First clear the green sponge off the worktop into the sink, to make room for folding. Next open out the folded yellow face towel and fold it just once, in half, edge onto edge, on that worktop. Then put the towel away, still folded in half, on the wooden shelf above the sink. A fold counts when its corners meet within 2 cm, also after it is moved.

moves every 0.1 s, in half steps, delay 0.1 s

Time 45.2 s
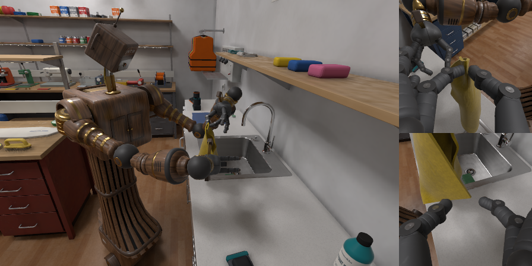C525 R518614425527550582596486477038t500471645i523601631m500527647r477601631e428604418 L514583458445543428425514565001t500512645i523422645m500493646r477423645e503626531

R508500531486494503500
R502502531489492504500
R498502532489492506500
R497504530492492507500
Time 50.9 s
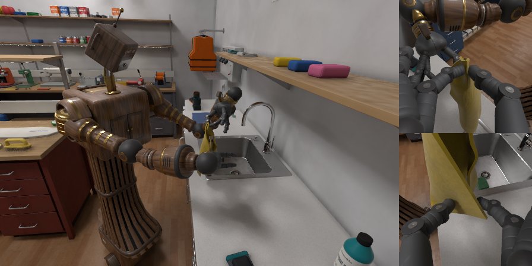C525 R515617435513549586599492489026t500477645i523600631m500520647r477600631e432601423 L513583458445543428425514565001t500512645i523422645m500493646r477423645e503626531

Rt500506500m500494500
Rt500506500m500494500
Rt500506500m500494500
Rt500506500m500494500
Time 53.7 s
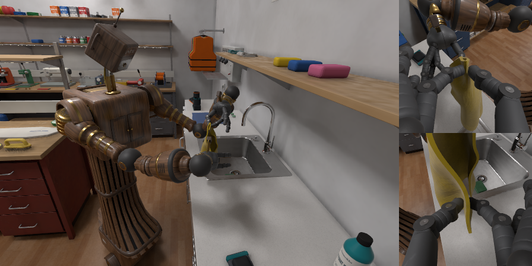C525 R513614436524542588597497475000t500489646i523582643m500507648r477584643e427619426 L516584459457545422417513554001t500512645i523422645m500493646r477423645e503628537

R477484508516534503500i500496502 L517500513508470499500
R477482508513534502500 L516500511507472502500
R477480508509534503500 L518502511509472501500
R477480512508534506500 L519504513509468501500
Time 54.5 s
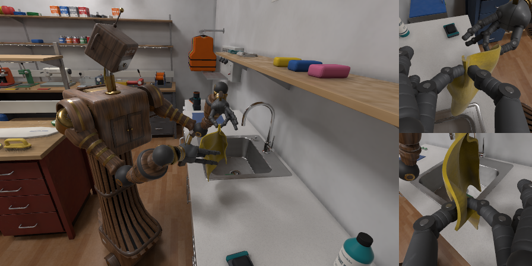C525 R504607440562532572573509433000t500490646i523578645m500507648r477584643e416644439 L525587464497554416401508509001t500512645i523422645m500493646r477423645e503631545

R480490523506486504500 L522550503506452504500
R483492525505480503500 L522554501505454503500
R484492522503480503500 L518548503503462503500
R487492517503482503500r500505497 L513536502503470503500
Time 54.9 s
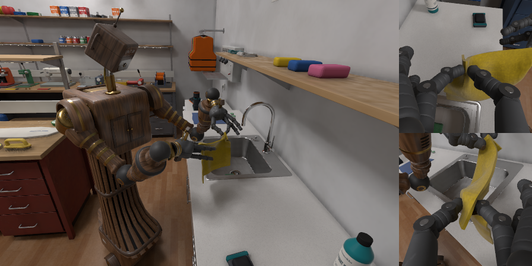C525 R499605446556530577578514438000t500490646i523578645m500507648r477584643e416644441 L531598465525558422404505473001t500511645i523422645m500493646r477423645e496640545

L507520502503484501500
R497498503
hold
hold
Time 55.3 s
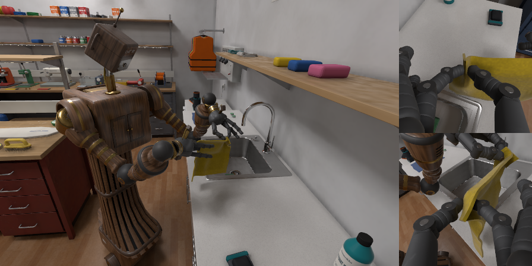C525 R497604448549530582582516445000t500489646i523578645m500507648r477588641e418642440 L533603465534559427408504461001t500511645i523422645m500493646r477423645e492644542

hold
hold
hold
hold
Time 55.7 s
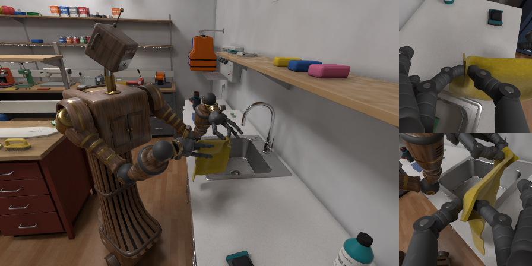C525 R497604448549530582582516445000t500489646i523578645m500507648r477589640e417642440 L533603465534559427408504461001t500511645i523422645m500493646r477423645e492644542

hold
R501512496498498501500 L501512497501502504500
R503524491499498503500 L504524492504504505500
R504532488497502505500 L506530487507506508500
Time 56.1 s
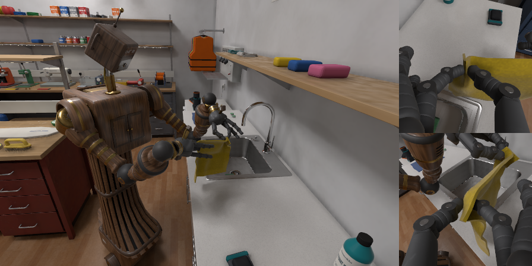C525 R497606448548531582582516446000t500489646i523578645m500507648r477589640e417643440 L533605465532561427408503462001t500511645i523422645m500493646r477423645e492645542

R504534486494508506500 L506532485507508508500
R506536481492516507500 L508536480509506508500
R510538473490520508500 L512540473510502505500
R518540454486524509500 L520540453512500504500
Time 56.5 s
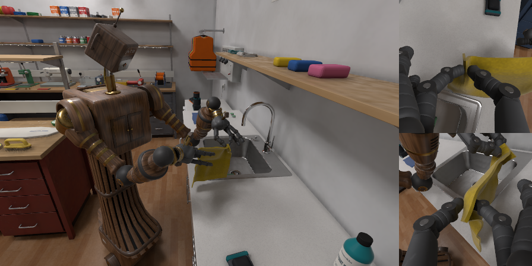C525 R499613445552536578578517440000t500490646i523578645m500507648r477589640e415645441 L535612462525566429406500466001t500511645i523422645m500493646r477423645e490646538

R527542434482526508500 L529542434512500504500
R530544427478526509500 L531544422512500504500
R530544427477526512500 L532546424511498503500
R530548433475526513500 L532550430511498501500
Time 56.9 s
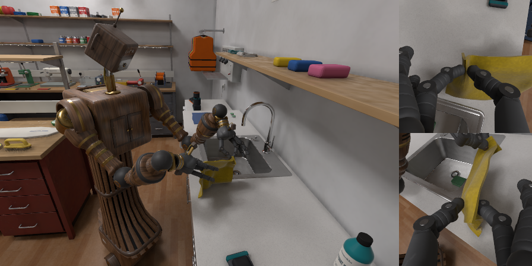C525 R505623431562549561564513424000t500490646i523578645m500507648r477589640e414645438 L541622448522573435406499467001t500511645i523422645m500493646r477423645e485645522

R530554437474524511500 L529556436509498503500
R529558440477520512500 L528560438509498503500
R527562441479516513500 L528564438509500501500
R525562443482508516500 L527564441506500500500
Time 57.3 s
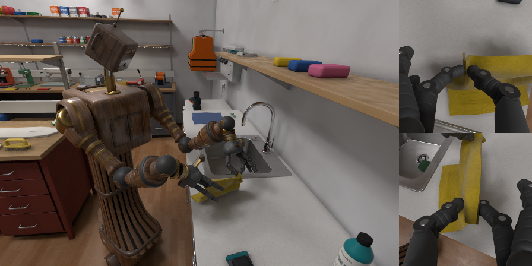C525 R511635416566564540549504413000t500490646i523578645m500507648r477589640e415644435 L547635434520579442406499466001t500511645i523422645m500493646r477423645e482640510

R525560448487502517500 L525560448504498501500
R523552454491502516500 L523552454504498501500
R518548460492502515500 L518546460504498501500
R516544465492500513500 L518546465504498501500
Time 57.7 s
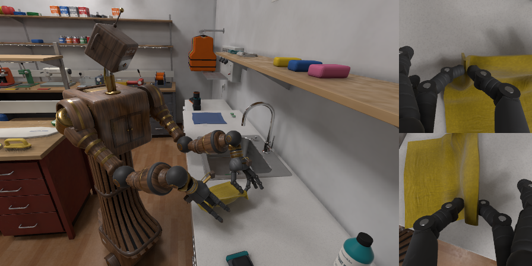C525 R517650403557577530546501411000t500490646i523578645m500507648r477589640e418636429 L553650420519582446406500466001t500511645i523422645m500493646r477423645e481633502

R515542468493500511500 L516544467
R513538470494500508500 L513538470500500500500
R510532473496500506500 L511532475500500500500
R506518485 L506516487
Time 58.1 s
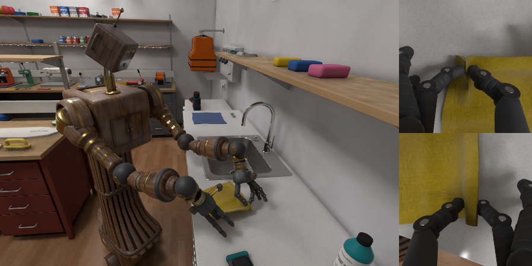C525 R520659396551582527546500411000t500490646i523578645m500507648r477589640e420631426 L556659414519583448406500466001t500511645i523422645m500493646r477423645e483629500

hold
hold
hold
hold
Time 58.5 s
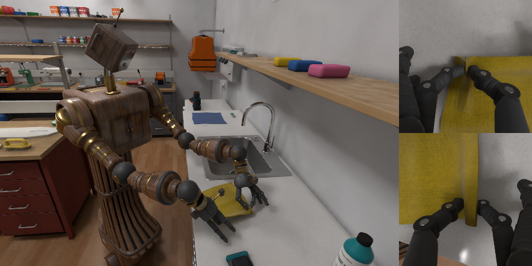C525 R521661395550582526546500411000t500490646i523578645m500507648r477589640e421629424 L557661412519583448406500466001t500511645i523422645m500493646r477423645e483627499

L500500500
Rt500514493i500502499m500480489r500501499 L500500500t500490496i500498499m500516492r500497499
Rt500502497i500512494m500494495r500504497 Lt500499498i500488493m500504496r500488494
Rt500490499i500514492m500510498r500512491 Lt500510500i500486492m500489500r500483490
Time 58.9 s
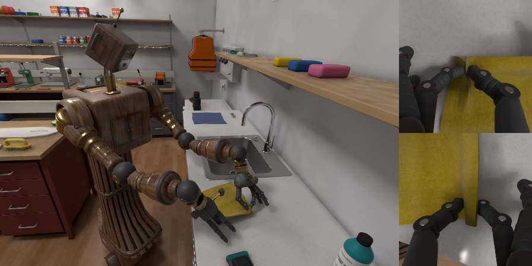C525 R521661394550582526546500411000t500490646i523578645m500508648r477589640e421629424 L557661412519583448406500466001t500511645i523422645m500493646r477422645e483627499

Rt500485499i500516490m500515499 Lt500513500i500479486m500484500r500484490
Rt500484500i500513491m500517500r500509493 Lt500514501m500484501r500487491
Rt500491500i500511491m500510500r500504496 Lt500508501i500490492m500491501r500491492
Rm500503500r500504496 Lm500497500
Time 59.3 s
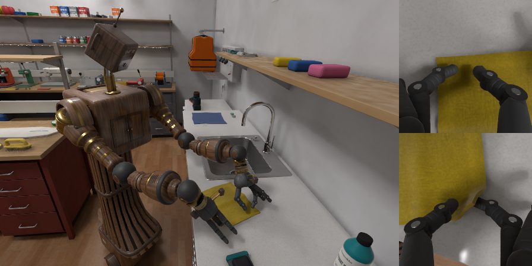C525 R521661395550582526546500411028t500476645i523598633m500522646r477599633e421629424 L557661412519583448406500466028t500523645i523400631m500477646r477401632e483627499

Lt500501500r500496496
R500488500i500502498r500503498 L500488500r500496496
R500470500i500502498 L500470500r500496496
R497456503r500504496 L499456504500492500500
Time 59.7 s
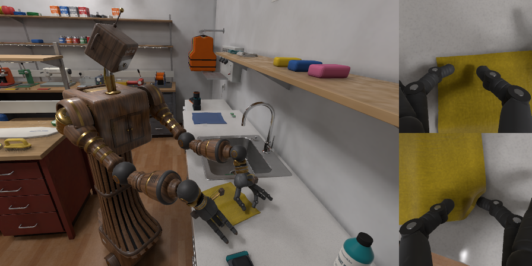C525 R521660395550582526546500411031t500474645i523598633m500524646r477599633e421629424 L557660412519583448406500466031t500525645i523398629m500476646r477401632e483627499

R491456509501500497500i500505496 L498452513499478498500
R489464516 L496460518497464499500
R485476520501498497500i500506494 L494472521497454499500r500496496
R485484520503496497500i500503497 L497482522497450499500
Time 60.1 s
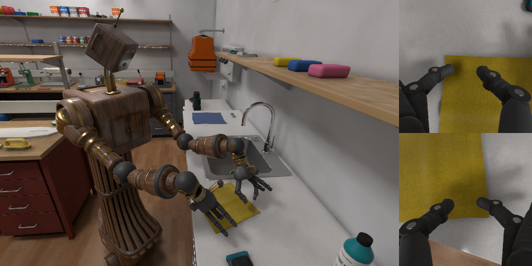C525 R520651397552582526546500411031t500474645i523600631m500524646r477602629e421630426 L557650415530582452415500448031t500525645i523398629m500476646r477402633e479631498

R485490518503498497500i500503497 L499484523499448498500
R485488520503498497500 L497484522499448498500
R485488520503498495500 L497484522499448496500r500496496
R485488520 L499482522499448496500
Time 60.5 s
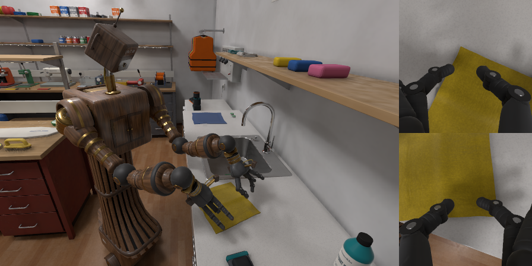C525 R517648401553580529547500412031t500474645i523600631m500524646r477603629e419634428 L557647420545582464438500422031t500525645i523397629m500476646r477402633e474634495

R485488520501496497500 L499482522499448496500
R487486519501496497500 L499484522499446498500
R487488519503498497500 L499484522499446498500r500494494
R485488520503498497500 L501482521499446498500
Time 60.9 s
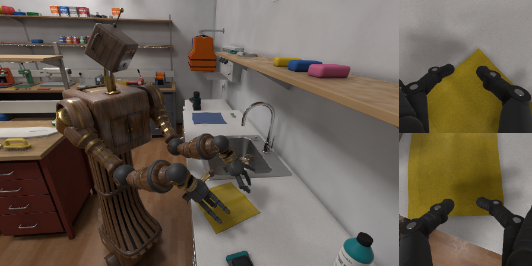C525 R514646405555578531549500413031t500474645i523601631m500524646r477603629e418637430 L557643425558580484474500403031t500525645i523397629m500476646r477402633e469632491

R485488520 L501484521501446497500r500496496
R485488520502496499500 L501482521501448497500r500496496
R487488519 L500484519499454498500
R492490513499498498500 L501488515500466500500r500496496
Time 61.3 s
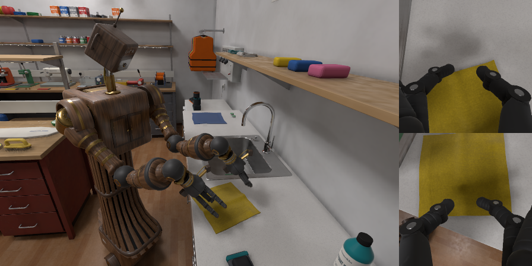C525 R510643409555577533551500414031t500474645i523601631m500524646r477603629e417640433 L557640430561579509515500401031t500525645i523397629m500476646r477402633e470624486

R496496508 L501494508500484500500
hold
L498498501
Lr500496496
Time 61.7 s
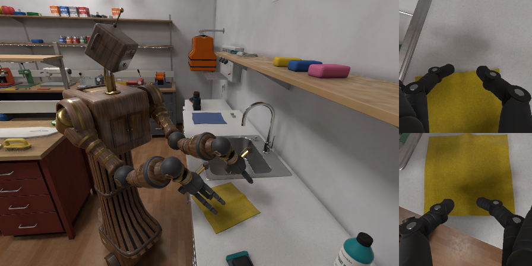C525 R509642411556576533551500414031t500474645i523601631m500524646r477603629e416641434 L557638433559579518530500405031t500525645i523397629m500476646r477402633e471620485

R499508498499502503500 L497510499501498502500
R501522497497502505500 L495528497499494504500
R505540496496504506500 L491548497496488508500
R506554494494506508500 L487568498496482512500r500494494
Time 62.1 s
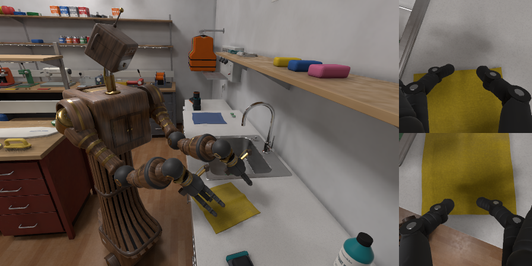C525 R510647410554579531550500413031t500474645i523601631m500524646r477603629e416642436 L556644432555581520535500406031t500525645i523397629m500476646r477402633e472619485

R506560494493508511500 L487572498496482512500
R504556494491506511500 L489564497494486513500r500496496
R503546497491504511500 L493552498494490513500r500496496
R502534499493502511500 L496538499494494513500
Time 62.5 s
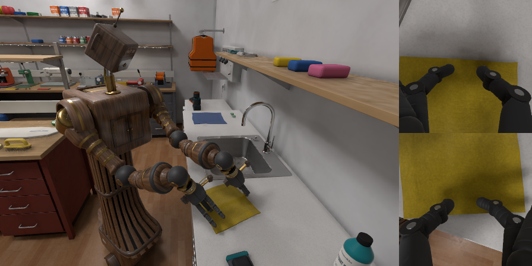C525 R511659409549584525547499411031t500474645i523601631m500524646r477603629e416643438 L554658432546586523545500410031t500525645i523397629m500476646r477401633e473618485

R502528499495500510500 L498530501495496510500r500496496
R500526500499500509500 L498528501494498508500
R500520500499500504500 L500520500496500506500
L500508500
